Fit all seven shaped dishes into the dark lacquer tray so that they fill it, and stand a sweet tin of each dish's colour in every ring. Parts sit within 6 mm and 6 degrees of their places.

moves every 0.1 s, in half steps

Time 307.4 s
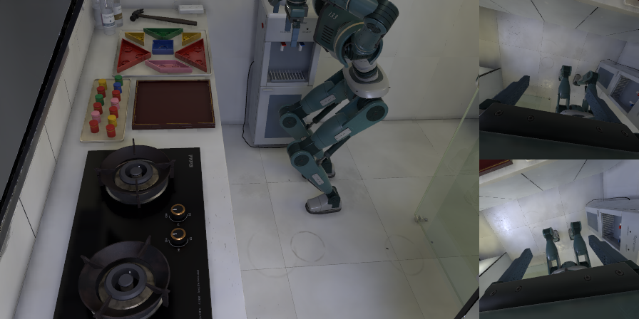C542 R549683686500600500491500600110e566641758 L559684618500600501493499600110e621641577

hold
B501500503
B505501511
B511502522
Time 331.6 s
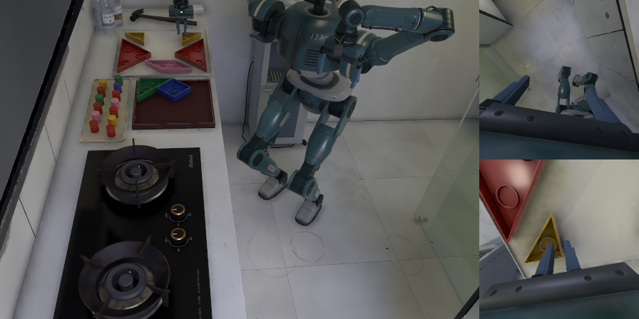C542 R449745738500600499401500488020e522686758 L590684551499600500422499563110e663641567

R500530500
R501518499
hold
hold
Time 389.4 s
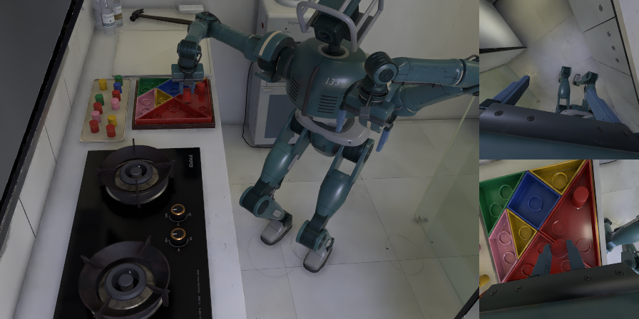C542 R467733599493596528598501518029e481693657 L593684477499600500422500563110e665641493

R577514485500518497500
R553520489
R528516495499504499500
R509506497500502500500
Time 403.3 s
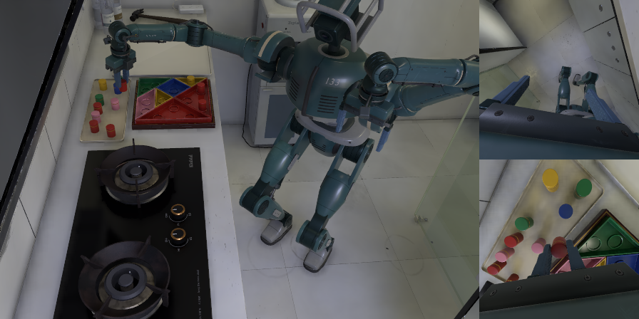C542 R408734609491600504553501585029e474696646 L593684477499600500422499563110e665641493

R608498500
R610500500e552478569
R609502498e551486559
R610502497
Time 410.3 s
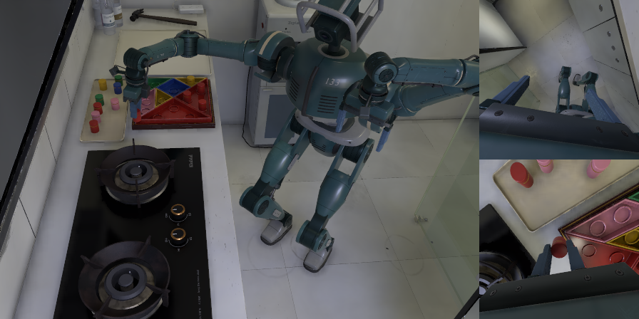C542 R428735565490600501519501598029e466699627 L593684477499600500422499563110e665641493

R604502539
R602502541
R604500539
R604500539
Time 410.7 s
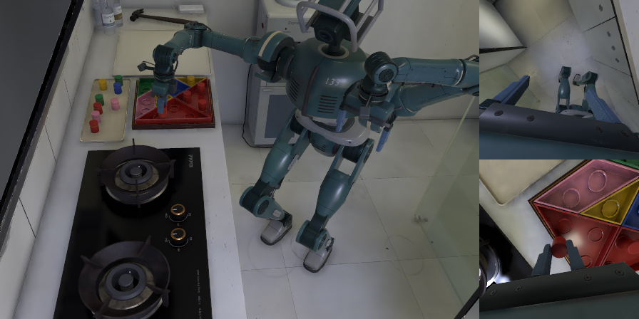C542 R450735573490600501519501598029e472697643 L593684477499600500422499563110e665641493

R601502539
R595504536
R578508530
R556512521
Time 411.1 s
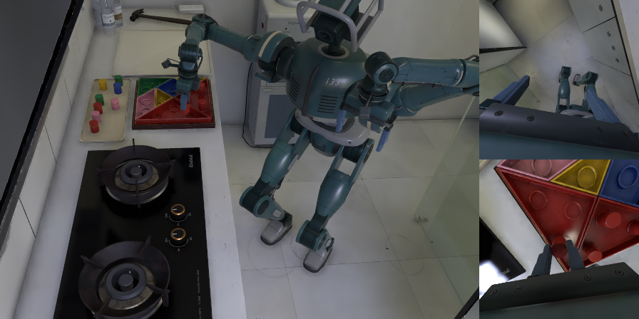C542 R468736581490600501519501598029e478694653 L593684477499600500422499563110e665641493

R529508511
R511504503
hold
hold
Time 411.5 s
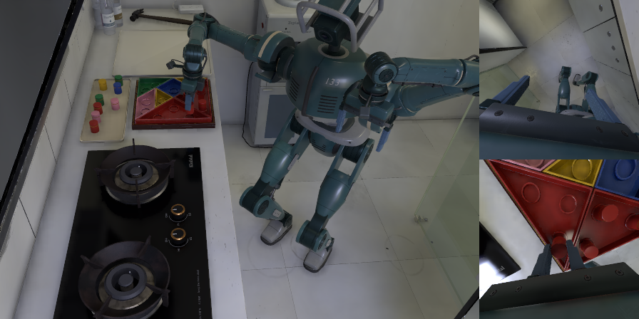C542 R471737582491600501519500598029e480694655 L593684477499600500422499563110e665641493

R497512500
R497522500
R500526500
R500522500
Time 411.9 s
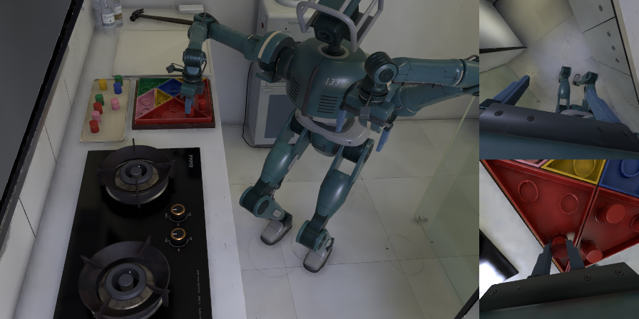C542 R470741581491600502519500598029e480694655 L593684477499600500422499563110e665641493

R500518500
R500516500
hold
R500502500
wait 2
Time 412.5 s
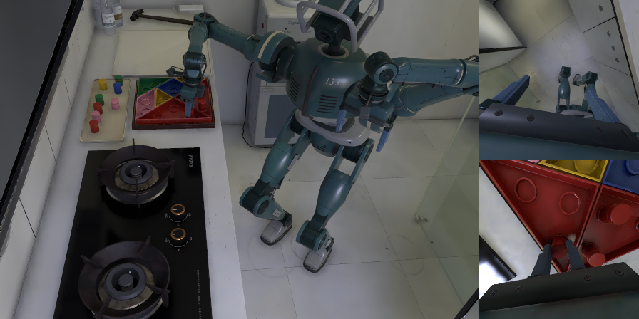C542 R470744582491600502519500598029e480694656 L593684477499600500422499563110e665641493

R500502500500500500512
hold
hold
hold
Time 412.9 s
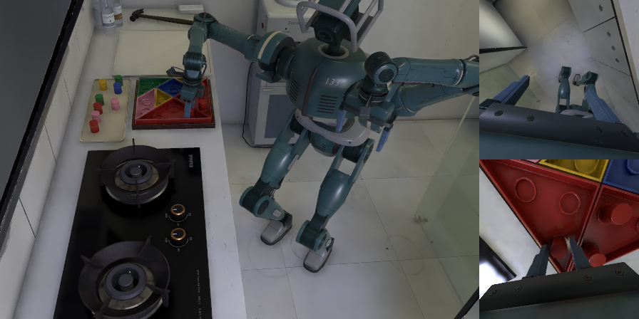C542 R470744582491600502519500598041e480694656 L593684477499600500422499563110e665641493

R499486501
R493464504
R470456515
R440466532500504500500
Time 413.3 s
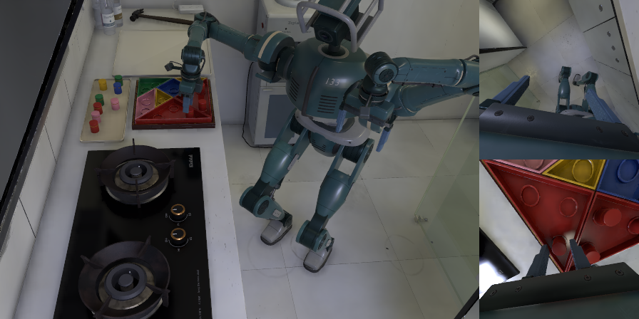C542 R468738583491600501519500598041e481693656 L593684477499600500422499563110e665641493

R418480547500506500500
R408490551500506500500
R404498553500506500500
R407500553501506501500
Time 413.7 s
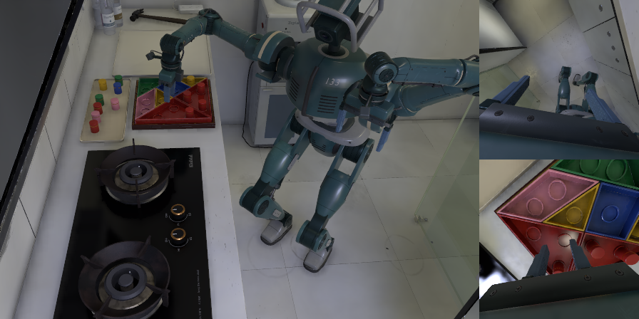C542 R449736593492600501524501597041e484691660 L593684477499600500422499563110e665641493

R407500553501508501500
R407500553501508501500
R405502551500508500500
R407500550499508501500
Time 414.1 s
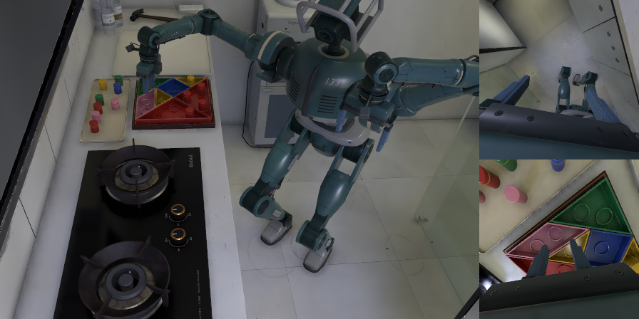C542 R428736605492600502529500596041e483692659 L593684477499600500422499563110e665641493

R405500551500508503500
R405500551501506501500
R407502550501506501500
R408504549501506501500
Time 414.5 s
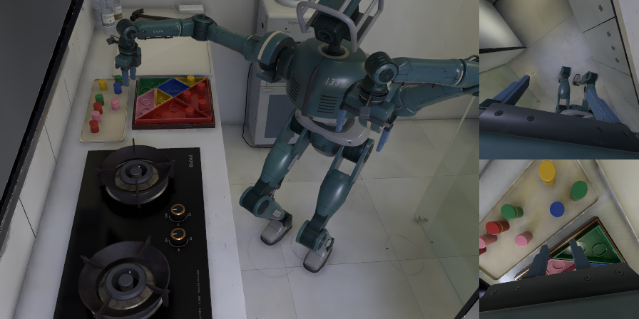C542 R411735614492600502534501594041e477695651 L593684477499600500422499563110e665641493

R424512542501504501500e469508447 Le500500500
R447522528501504501500
R470520515
R487512504
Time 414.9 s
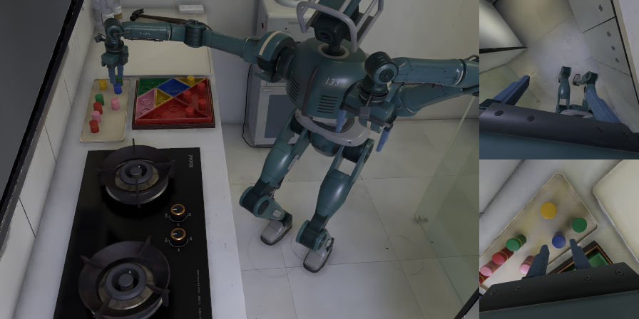C542 R396739623492600503537501593041e472697642 L593684477499600500422499563110e665641493

hold
hold
hold
hold
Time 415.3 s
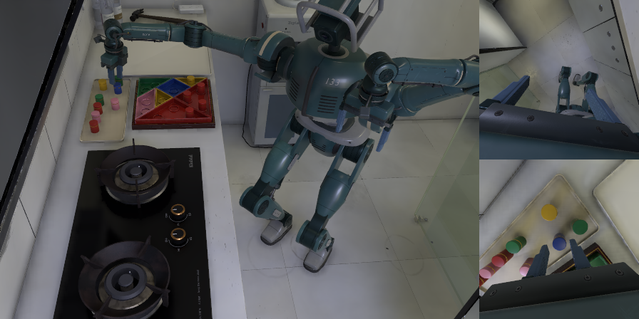C542 R396740623492600503537500593041e472697642 L593684477499600500422499563110e665641493

R500514500
R500528500
R500536500
R501534499
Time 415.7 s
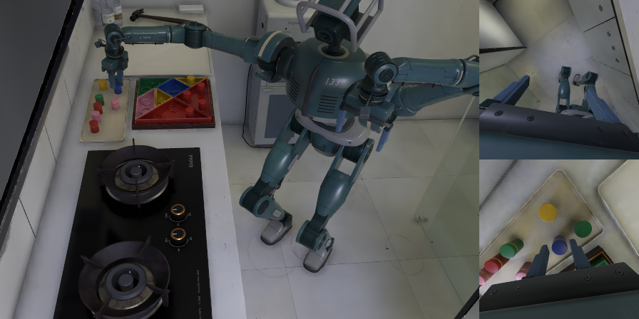C542 R396745622492600503537500593041e472698643 L593684477499600500422499563110e665641493

R501522501
hold
R500500500
R499500499499500501485
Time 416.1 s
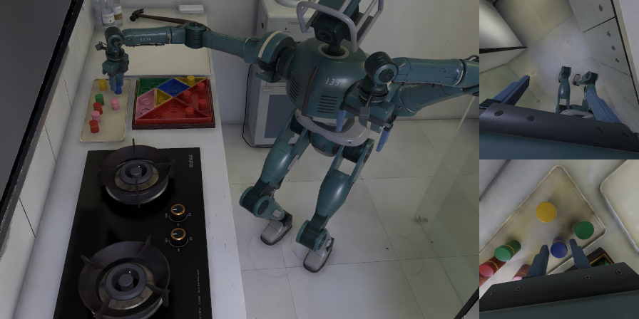C542 R396747623492600503537500593041e472698643 L593684477499600500422499563110e665641493

R500500500
R500500500500500500500
hold
R500496500
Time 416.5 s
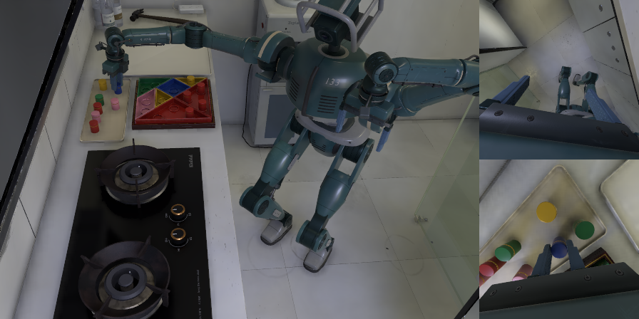C542 R396747622491600503537501593029e472698643 L593684477499600500422499563110e665641493

R500476500
R503454500
R525442501
R551442501
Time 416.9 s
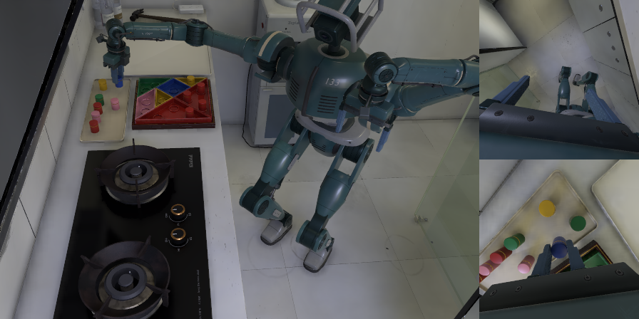C542 R399738623491600503537501593029e473697645 L593684477499600500422499563110e665641493

R576460502
R596484502
R606498504
R609502501
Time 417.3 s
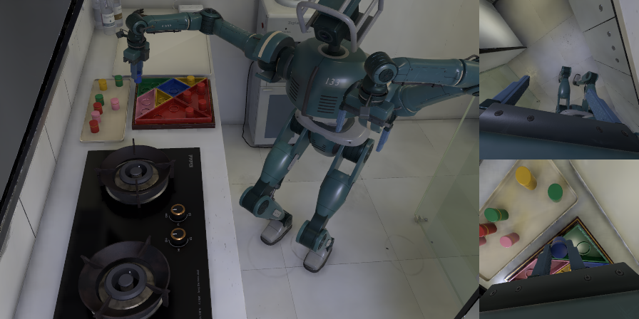C542 R417734623490599503537501593029e485692661 L593684477499600500422500563110e665641493

R608502500
R606502501e565484551
R602504503e565490545
R596508502e561492538
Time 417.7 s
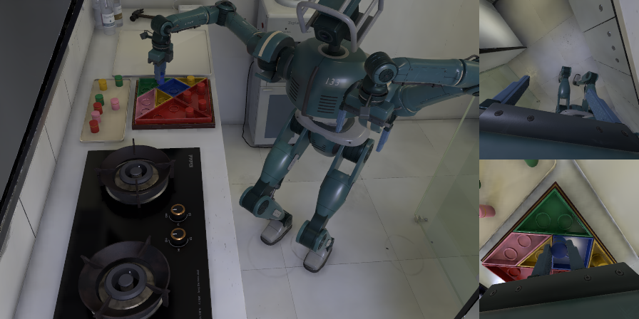C542 R439734624490599503537501593029e499688673 L593684477499600500422499563110e665641493

R579514502
R552518500
R527516499
hold
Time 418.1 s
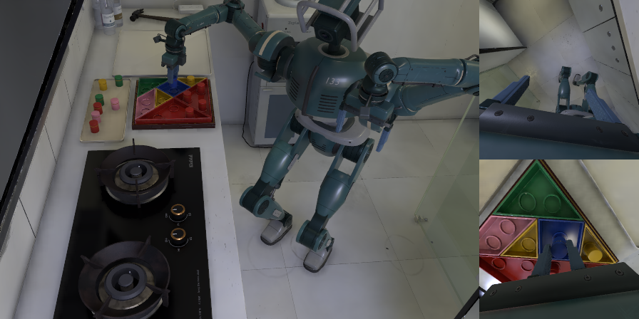C542 R451737624491600503537501593029e507686677 L593684477499600500422499563110e665640493

hold
hold
R500512500
R499524501
R499528501
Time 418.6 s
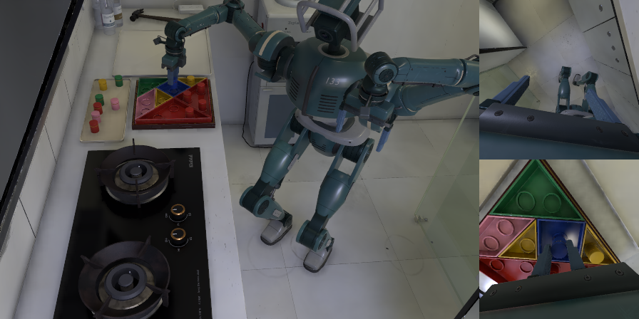C542 R451740624491600503537500593029e507686677 L593684477499600500422499563110e665640493

R500524500
R501518499
R500514500
R500508500
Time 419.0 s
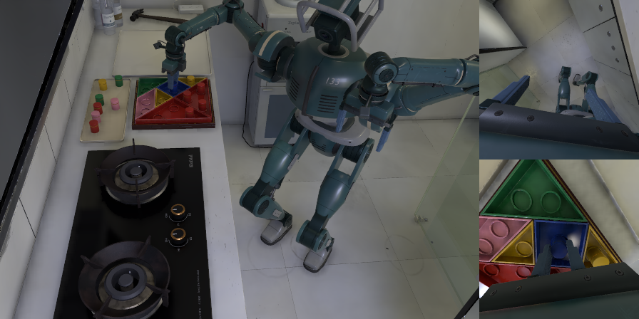C542 R451744624491600503537501593029e507686677 L593684477499600500422499563110e665640493

R500504500
hold
hold
R500502500500500500512
hold
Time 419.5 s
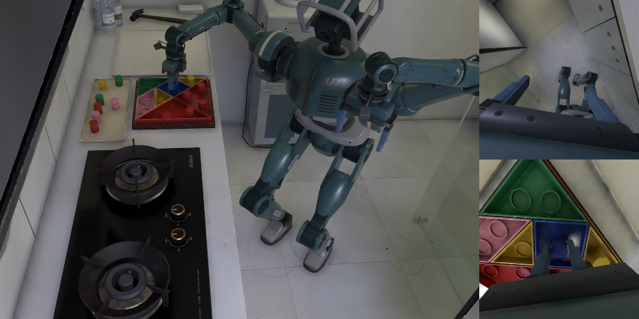C542 R451744624491600503537501593037e507686677 L593684477499600500422499563110e665640493

hold
hold
R497486500
R492464497
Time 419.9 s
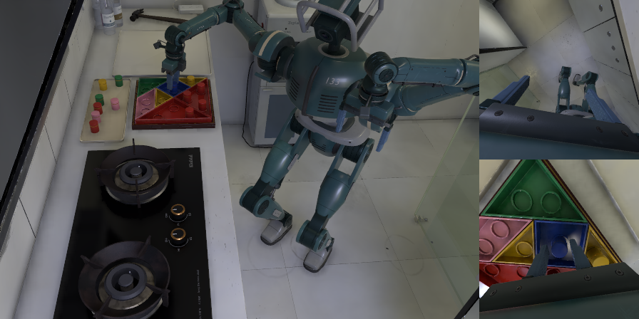C542 R450742624491600503537501593041e507686677 L593684477499600500422499563110e665640493

R471456484501498501500
R439464465501496504500
R413480453503494506500e421520451
R404492448504490507500e417526441
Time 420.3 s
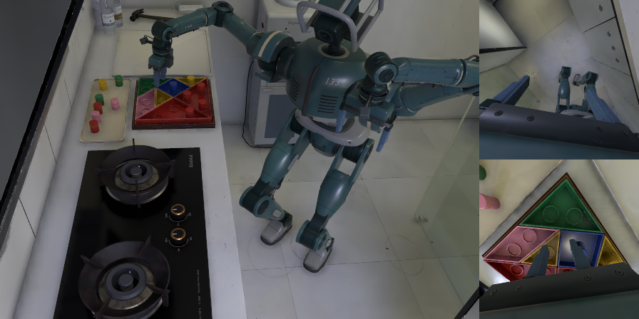C542 R436736616488599504534500594041e496688671 L593684477499600500422499563110e665641493

R402498447503490509500
R404498448501490510500
R402500447503488511500
R402500447504488513500
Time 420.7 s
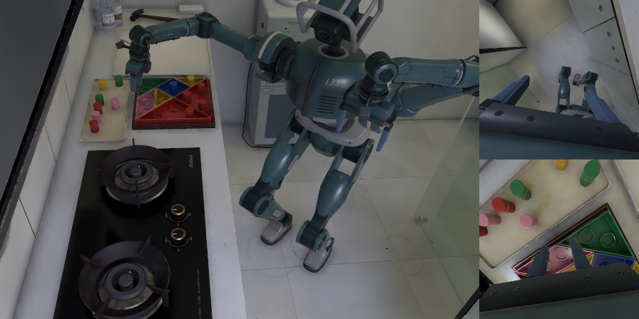C542 R416735605481598504525501597041e481694656 L593684477499600500422499563110e665641494

R402500447503488511500
R401498448503490511500e448518414
R401500448503490511500e454508408
R404502448503490511500e461506401
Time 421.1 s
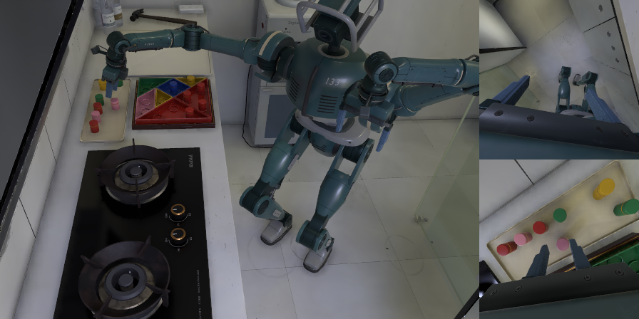C542 R395736593475597504518501598041e470698637 L593684477499600500422499563110e665641493

R418510457503492509500
R441520470501494507500
R465518484
hold
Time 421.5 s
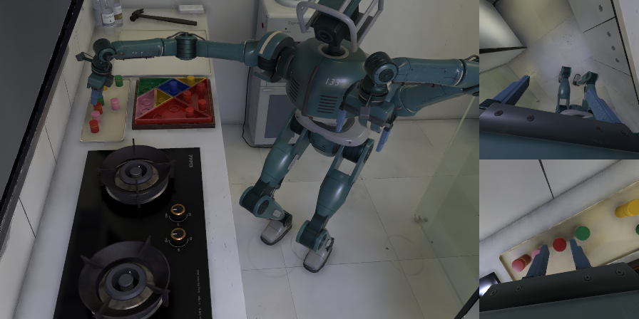C542 R385739587472596503515501599041e465699622 L593684477499600500422499563110e665641493

hold
hold
hold
R499514501
